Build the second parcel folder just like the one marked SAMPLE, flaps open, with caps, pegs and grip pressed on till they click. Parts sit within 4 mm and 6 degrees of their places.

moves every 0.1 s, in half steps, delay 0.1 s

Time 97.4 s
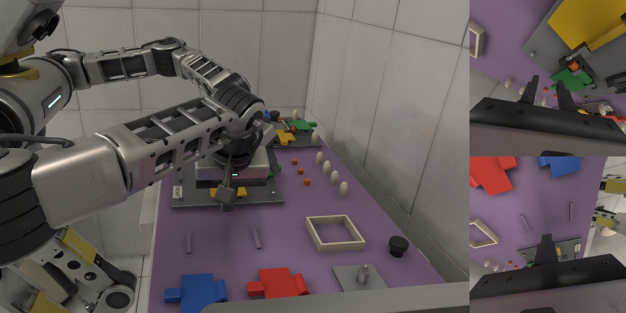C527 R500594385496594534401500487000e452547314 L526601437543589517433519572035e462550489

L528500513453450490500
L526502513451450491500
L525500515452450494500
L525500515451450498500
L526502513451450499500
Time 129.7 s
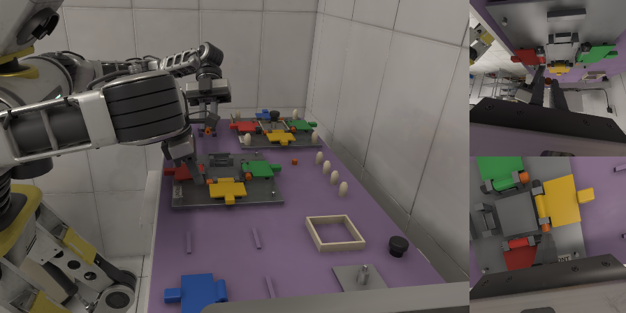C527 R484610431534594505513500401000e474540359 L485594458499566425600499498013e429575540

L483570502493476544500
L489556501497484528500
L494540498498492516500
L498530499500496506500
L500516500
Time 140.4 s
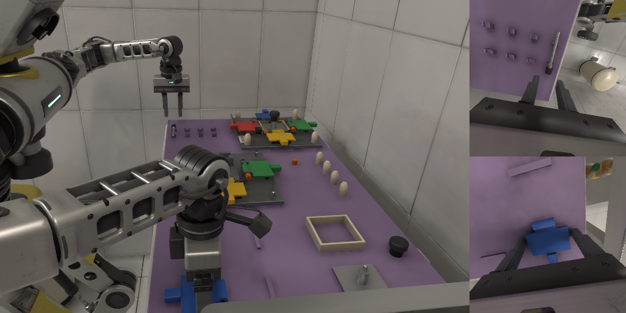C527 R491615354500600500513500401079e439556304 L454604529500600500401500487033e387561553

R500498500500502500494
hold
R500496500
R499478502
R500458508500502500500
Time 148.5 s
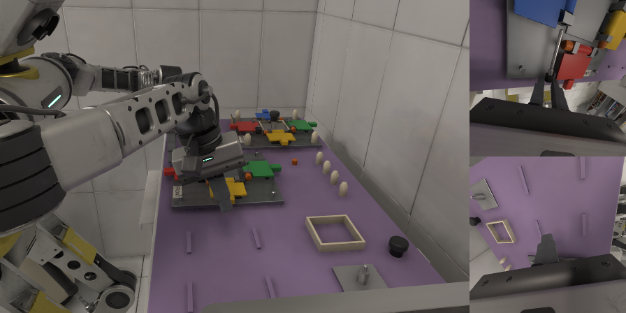C527 R500595384530595504406530488000e453541317 L465609456506588454511453412014e425580541

L518498503
L518500503
L516500502
L514500502
hold
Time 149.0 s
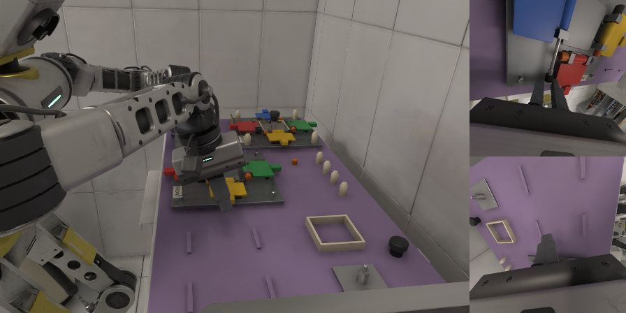C527 R500595384530595504406530488000e453541317 L469609457505588453511452413014e427581540

L502500501
hold
hold
L516500502500498500500
L532500504e515494491
L534500503
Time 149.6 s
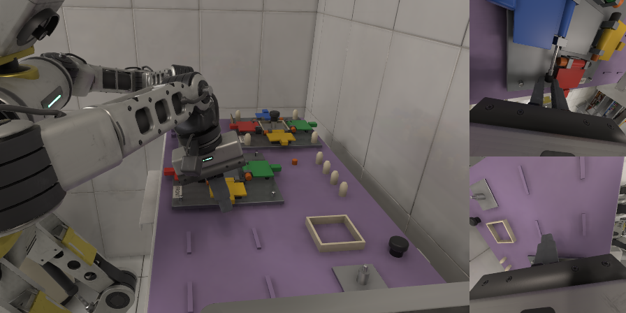C527 R500595384530595504406530488000e453541317 L473609457506588453511453413014e429580539

R499500504 L530500504
R492500523e509488513 L518500503
R482502547e521480530 L506500502502500501510
R472504573e536478551 L499500502502500501505
R468506591e545478566
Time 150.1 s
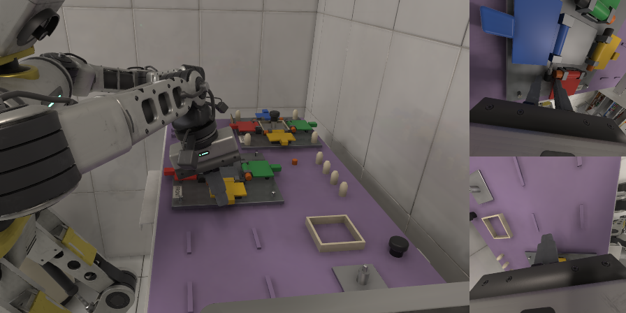C527 R497595394530595504406530488000e458538324 L477609458505588454512453412019e431580537

R463506600e547478581 L500500500
R463504602e543480588 L499496502
R463504600e538482593 L497478510499500498500
R464506598e530486597 L505462520500502494500
R463506600e524488599 L543464524505506481500
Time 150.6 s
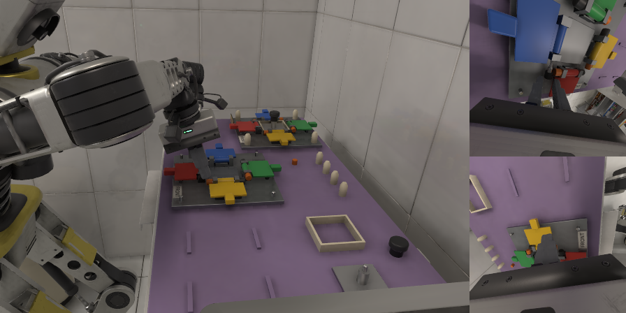C527 R487597422530595503406530488000e469532349 L477605460507588453510453412019e430578539

R463506600 L585476524511510468516
R465504601 L608486522513514460500
R466506599 L614496522515516458500
R465518594 L616500522517514457500
R469530585502500499500e493512591 L616502522517514457500
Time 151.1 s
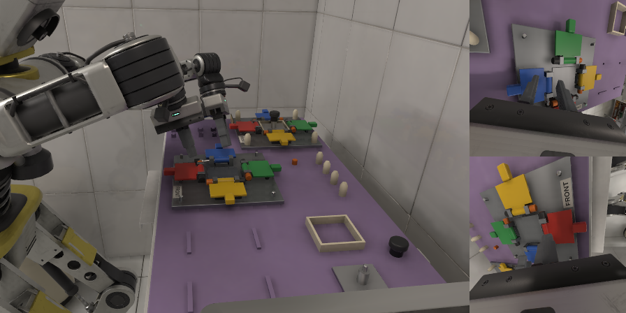C527 R477599449530595503405530488000e472533378 L505601466533586462484465408035e437576534

R478538560 L618502523517514457500
R487544534 L616504524519512458500
R496542514 L607518520521512460500
R499532504 L592528518520510462500
R500518500 L565530513516508471500
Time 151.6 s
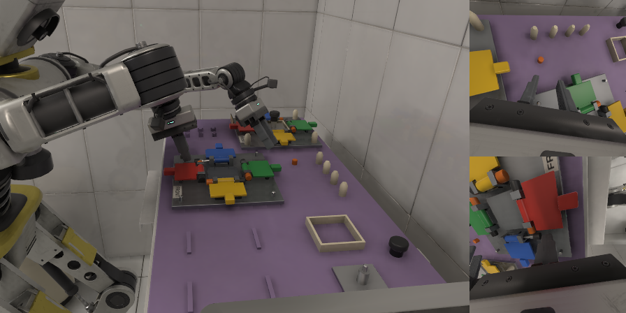C527 R474610458531595504406531488000e471538388 L535604472560575471464493407035e443579527

L538526506511504482500
L516516502504502491500
hold
hold
hold
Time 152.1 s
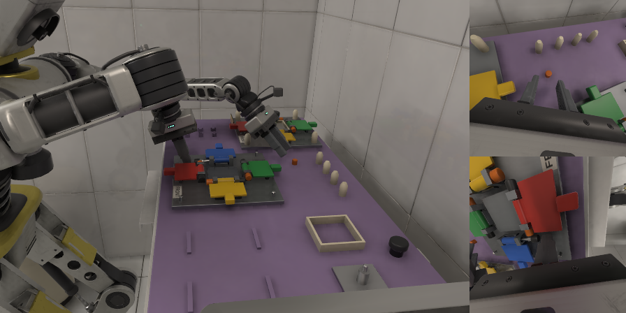C527 R474611458531595504406531488000e472538388 L540608473565571473462500408035e444581525

R508500500 L514516493500500500490
R516500500 L526528486
R522500502 L526530486
R522498504 L519520491
R520496503 L509510496
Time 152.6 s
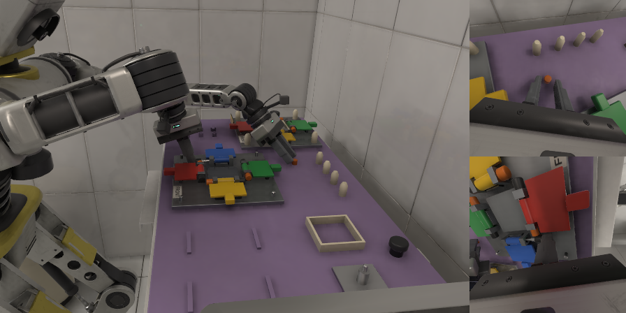C527 R478610459531595504406531488000e472539388 L545613471565571473462500408025e447582520

R518496503 L502504499500500500474
R516496502
R516498502
R510500501
L500496500
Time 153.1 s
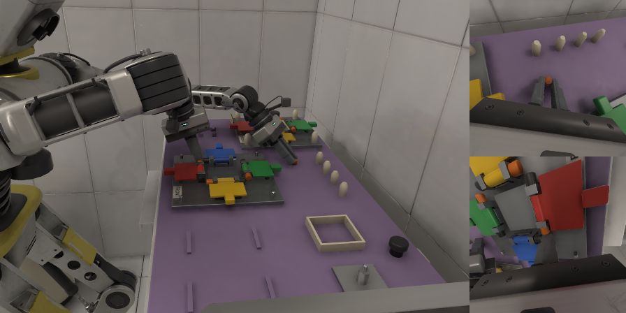C527 R482610459531595504406531488000e472540387 L546613470565571473462500408014e447583520

L500478500499498502500
L493456502495496505500
L473448507482488520500
L451452512468480535500
L436466514464474544500
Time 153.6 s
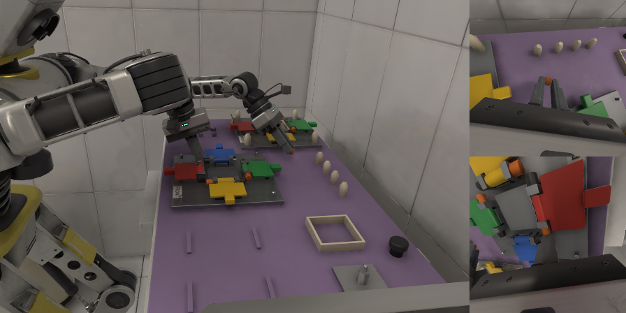C527 R482610459531595504406531488000e472540387 L540603472557576469471482406014e447578523

L427484518463470548500
L423494519464470551500e475492531
L418500520467470553500
L418500520471468554500
L418504520473466555500
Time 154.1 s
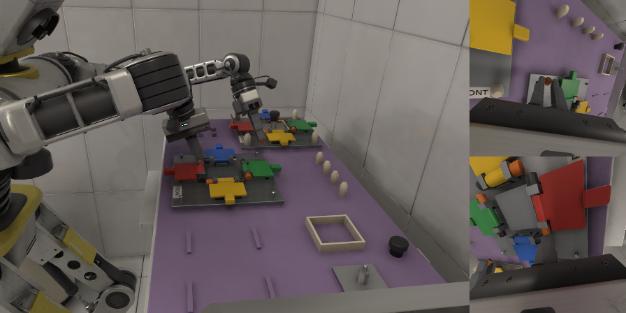C527 R482610459531595504406531488000e472540387 L519601477530585455516450415014e440576531

L418502522475466556500
L418502522478468558500
L418502520480468559500
L418502520484468560500
L420508520488468561500
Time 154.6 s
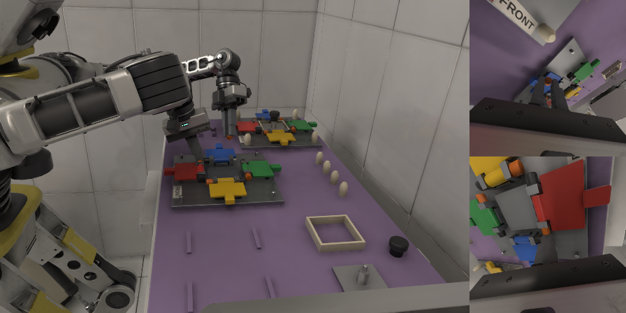C527 R482610459531595504406531488000e472540387 L496601483500582443566458438014e431577538

L427514518490470561500
L438528515491472558500
L451540512495476552500
L467540508498484539500
L482534504500490523500
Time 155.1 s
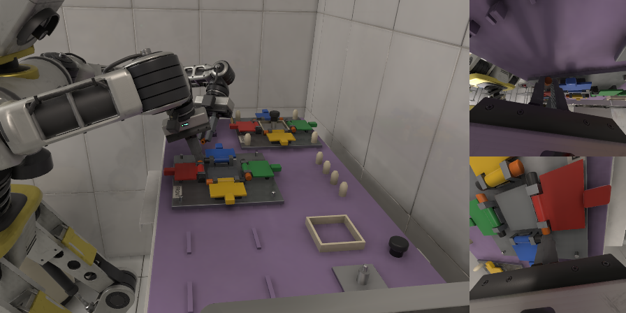C527 R482610459531595504406531488000e472540387 L480610487475572435592497460014e425580541

L491528502499496512500
L496522501499498504500
hold
L500502500500500500510
L502500501500500500508
